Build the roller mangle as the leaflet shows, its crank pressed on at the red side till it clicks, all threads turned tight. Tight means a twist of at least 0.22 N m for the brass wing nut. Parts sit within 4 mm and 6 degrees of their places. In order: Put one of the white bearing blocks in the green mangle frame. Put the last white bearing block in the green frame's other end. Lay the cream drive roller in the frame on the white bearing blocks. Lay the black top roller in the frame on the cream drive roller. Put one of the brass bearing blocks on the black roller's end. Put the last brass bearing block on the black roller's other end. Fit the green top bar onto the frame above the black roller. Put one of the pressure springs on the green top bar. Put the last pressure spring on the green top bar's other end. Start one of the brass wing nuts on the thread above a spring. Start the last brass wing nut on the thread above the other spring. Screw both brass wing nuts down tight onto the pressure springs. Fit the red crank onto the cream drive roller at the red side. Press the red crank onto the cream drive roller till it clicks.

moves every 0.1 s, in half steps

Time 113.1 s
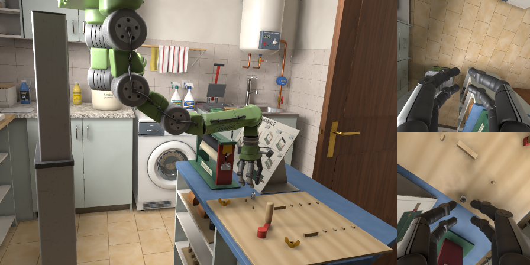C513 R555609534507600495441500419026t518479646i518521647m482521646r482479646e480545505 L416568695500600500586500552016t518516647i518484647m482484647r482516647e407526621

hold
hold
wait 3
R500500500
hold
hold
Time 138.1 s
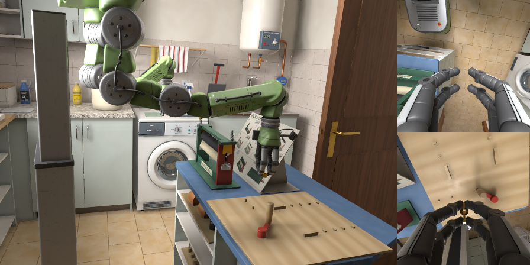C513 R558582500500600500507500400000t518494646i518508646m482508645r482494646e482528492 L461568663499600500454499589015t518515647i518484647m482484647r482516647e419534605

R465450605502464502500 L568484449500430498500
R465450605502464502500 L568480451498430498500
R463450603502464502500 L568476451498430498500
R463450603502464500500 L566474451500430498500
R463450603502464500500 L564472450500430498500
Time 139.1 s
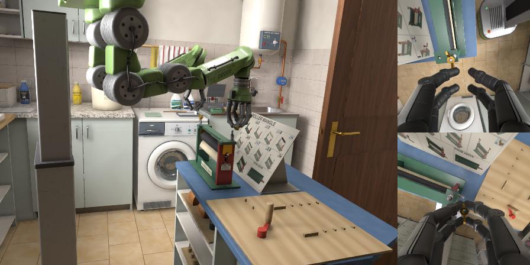C513 R540556556499600500566501425000t518494646i518508646m482508645r482494646e478512512 L499554637499600500402499478015t518515647i518484647m482484647r482516647e436520600

R478476557502480500500 L545478461500448498500
R483492538502486500500 L532492471500464498500
R490506523502492500500 L519506483500478498500
R494516509 L507514493498488498500
R498518502 L501516496
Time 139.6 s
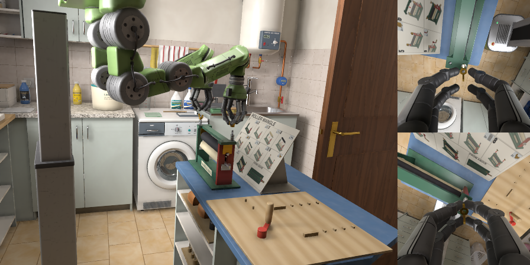C513 R537556564499600501573501431000t518494646i518508646m482508645r482494646e479511517 L506555632500600500411500454015t518515647i518484647m482484647r482516647e441519599

R498512498 L496512497
hold
hold
hold
R498498498500498500500
hold
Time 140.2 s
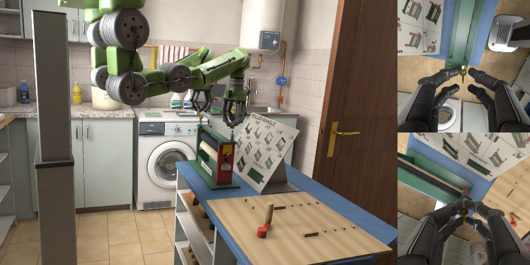C513 R537558564498600501573502432000t518494646i518508646m482508645r482494646e479512517 L505556632500600500411500454015t518515647i518484647m482484647r482516647e441521599

hold
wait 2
R496498497
L496496499
hold
hold
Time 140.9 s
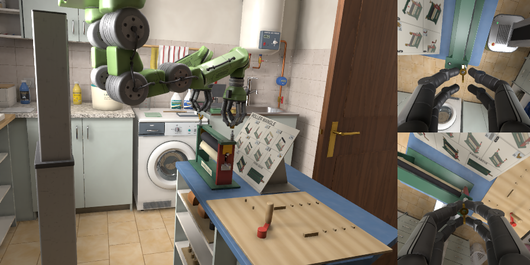C513 R537558564498600501573502432000t518494646i518508646m482508645r482494646e478512516 L505556632500600500411500454015t518515647i518484647m482484647r482516647e441521599

hold
R500506498498502500500 L500512498502498500500
R503512496496502499500 L501526496502496500500t500497500i500503500m500503500r500497500e502516498
R500514498 L501530496t500495500i500505500m500505500r500495500e498512498
R498516498 L498528498t500495500m500505500r500495500e494508497
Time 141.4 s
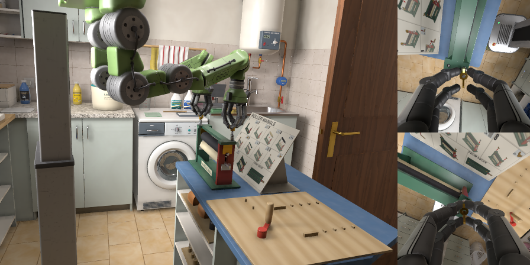C513 R538560563499600499573500431000t518494646i518508646m482508645r482494646e479513517 L506561632500600500412500453009t518512647i518487647m482487647r482513647e441523598

R496516497 L496516497t500495500i500505500m500505500r500495500
R498512498500510500500 L496504497t500495500i500505500m500505500r500495500
R498508498500550500500 Lt500495500i500505500m500505500r500495500
R498502498500594500500 L498498498500508500500t500498500i500501500m500501500r500495500e502490500
R498500498500614500500 L498500498500546500500t500496498i500507497m500507497r500495497e500482500
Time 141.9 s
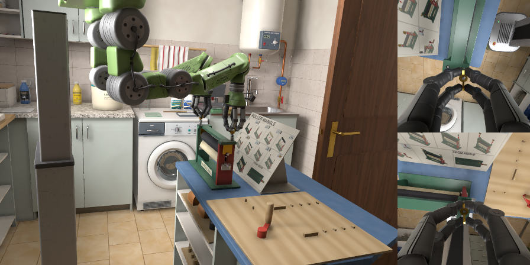C513 R538563563498600500532500405000t518493646i518508646m482508645r482494646e479517517 L506563632500600500409500459002t518507647i518490648m482491647r482508648e440523598

R499500496500616500500 L498500498500586500500t500490494i500516492m500515492r500485492
R499500496500616500500 L498498498500604500500t500484491i500525486m500523487r500477486
R499500496500618500500e506518501 L498498498500608500500t500484491i500526486m500524487r500477487
R497498495500618500500e500506500 L498496498500610500500i500525486m500523488e500488500
R497500495500618500500 L496496497500610500500t500485492
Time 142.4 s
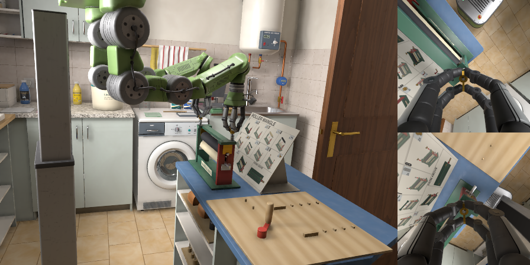C513 R538563563499600502429501429000t518493646i518507645m482508645r482494646e479522517 L506563632500600500416500554000t518506646i518491646m482493646r482507646e439519597

R497500495500618500500e500508500 L496496497500608500500m500522488e502494500
R497498495500618500500 L496496497500608500500
R497500495500616500500 L496496497500608500500
R495500495500616500500 L496496497500610500500
R495500495500616500500e505514505 L496496497502608500500e502496500
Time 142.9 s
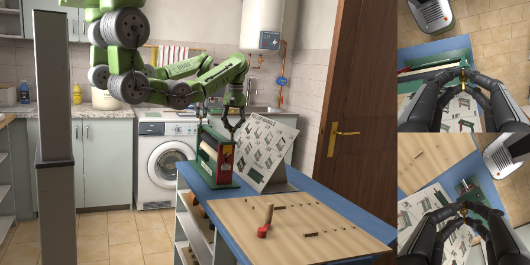C513 R538563563501600501405501532000t518493646i518507645m482508645r482494646e479527517 L506563632500600499504501600000t518506646i518491646m482493646r482507646e438515597

R494500497500618500500e502506502 L494496497502608500500e504504501
R494498497500618500500e500500502 L494496497500610500500e504504503
R494500497502618500500 L494498497500610500500
R494500497502618500500e506508503 L494496497500608500500e504496503
R494498497500618500500e504500503 L494496499500608500500e506504503
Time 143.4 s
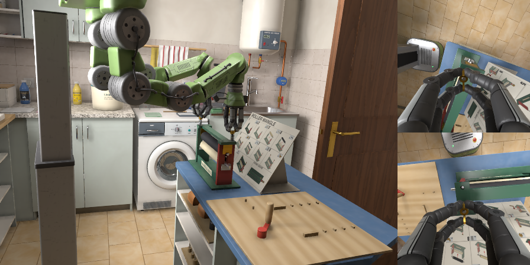C513 R538563563502600500488500599000t518493646i518508646m482508645r482494646e479528518 L506563632500600500588500548000t518506646i518492646m482493646r482507646e438515597

R496500499500618500500 L494498499500610500500
R496500499500618500500 L494496499500610500500e504496501
R496498499500616500500 L496496499500610500500e506504503
R496500499500616500500 L496498499500608500500
R496500499500618498500 L496496499502608500500e504498501
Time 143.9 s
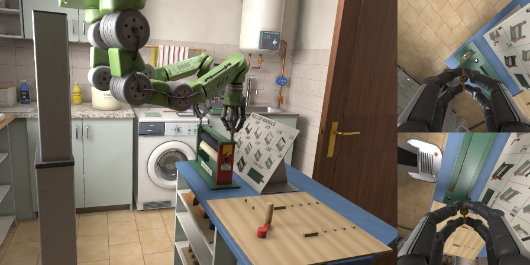C513 R538563563500600498583501555000t518493646i518508646m482508645r482494646e480528519 L506563632500600500586500449000t518506646i518492646m482493646r482507646e438515597

R496500499500610500500t500511495i500483492m500483492r500516492 L496496499502602500500t500488494i500518491m500516492r500482491e504506501
R496498499500568500500t500504499i500494498m500494498r500506498 L496496499500564500500t500496498i500507497m500506497r500494497
R496498499500524500500t500499500i500501500m500501500r500499500 Lt500501500i500499500m500499500r500501500
Rt500499500i500501500r500499500 Lt500501500i500499500m500499500r500501500
Rt500498499i500502499m500501499r500498499 L496498499500500500500t500502500i500498500m500498500r500501500
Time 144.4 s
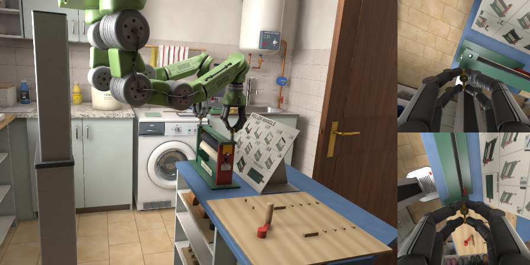C513 R537563563500600498599501516003t518491646i518510646m482511646r482493646e481527519 L506563632500600500560500420003t519509647i518490647m482491646r482510647e438516597

Rt500498500i500502500m500501500r500498500 Lt500502500i500498500m500498500r500501500
Rt500495500i500505500m500504500r500494500 Lt500506500i500495500m500494500r500505500
Rt500495500i500505500m500505500r500493500 Lt500506500r500506499
R498498498t500495500i500504500m500505500r500494500 Lm500495500
Ri500502501m500502501r500496501 Lr500502500
R498496498t500499501 L498496498
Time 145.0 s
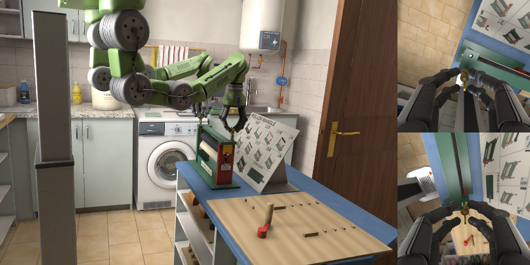C513 R537563563500600498599501517014t518485646i518515646m482516646r482485646e481527519 L506563632500600500560500420014t518515647i518485647m482485646r482516646e438516597

R498488498 L498488498
R498480498500496500500m500499500 L498478498500496500500
R498476498500478500500 L498474498500476500500
R496476497500452500500 L498476500500452500500
R496486497500420500500 L498486498500420500500
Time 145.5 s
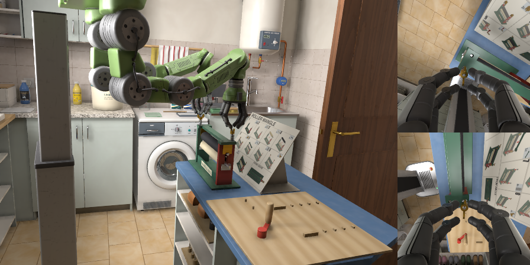C513 R537558563500600498594501534015t518485647i518516647m482516647r482484647e481523519 L506558632500600500574500433014t518515646i518485647m482485646r482516646e439514598

R496494497500396500500 L498496498500396500500
R498498498500384500500 L498498498500386500500
R498500498500382500500 L498498500502382500500e504510503
R498498498500384500500e498490498 L498500500502382500500e502500500
R499498496500384500500e502502500 L498500498500384498500e502500500
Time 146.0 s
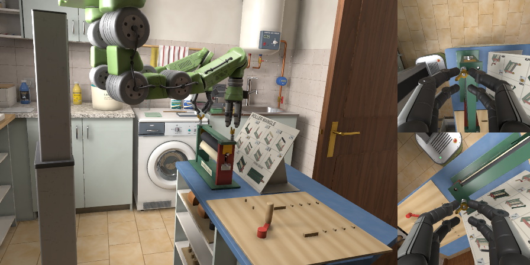C513 R537558563502600499515501599015t518485647i518516647m482516647r482484647e479519517 L506558632500600500595500532014t518515646i518485647m482485646r482516646e440517598

R499500496500382500500e504506501 L496500497500384500500e502502500
R498498498500382500500 L498496498500382500500e504500501
R498498498500384500500e498490498 L498498498500382500500e504500501
R498500498500384500500e502500500 L498500498500382500500e502500500
R500500498500382500500e504506501 L498500498500382500500e502500500
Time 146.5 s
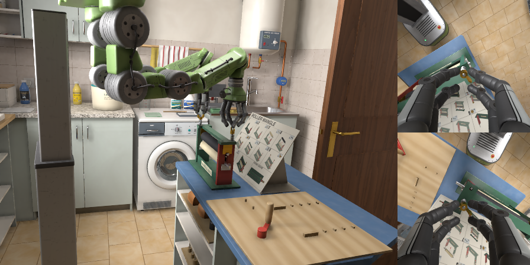C513 R537558563501600501418501557015t518485647i518516647m482516647r482484647e478518517 L506558632500600500512500599014t518515646i518485647m482485646r482516646e440517598

R500498498500386500500e506504503 L498498498500386500500e502500500
R500502498500404500500 L498500500502406500500
R498506498500430500500e504498501 L498506500502430500500e502506500
R498514498500462500500 L498514498500460500500
R498520498t500503500i500497500m500497500r500503500 L496520497t500497500i500503500m500502500r500498500
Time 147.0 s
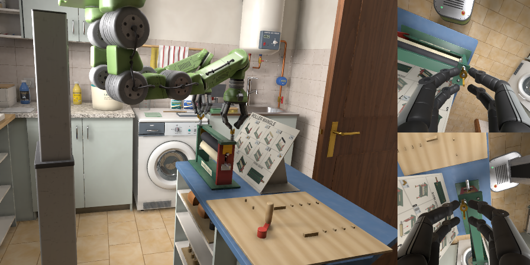C513 R538560563500600501401500484015t518485647i518516647m482516647r482484647e479519516 L506560632499600500440500580014t518515646i518485647m482485646r482516646e440519598

R498518498500498498500t500505500i500494500m500495500r500505500 L496518499t500495500i500505500m500504500r500495500e498508500
R498512498t500506500m500495500r500505500 L498514500i500505500e498504500
R496508497t500506500i500494500m500494500r500506500 Lt500495500i500505500m500504500r500495500
Rt500505500i500494500m500494500r500506500 Lt500495500i500505500m500504500r500495500
Rt500500499i500494500m500494500r500506500 L498498498t500495500i500500499m500504500r500495500
